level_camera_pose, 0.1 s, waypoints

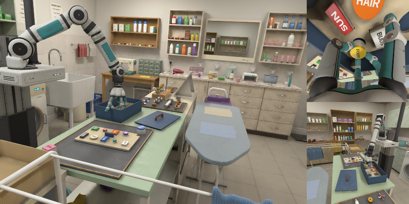R -214 450 1351, 3 98 -20, 96 -8 -28, 37, tips 0 -27 146, 91 -30 145, 16 22 146, -15 21 147, -95 -30 143. Base. Camera 519, 2 27 96, 100 -7 0
R446613588503598480596492472037t500500500i500500500m500500500r500500500l500500500 B500500500

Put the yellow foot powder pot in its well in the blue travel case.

R447615588503598480595491471023t500512495m493492496r507491495l495499497
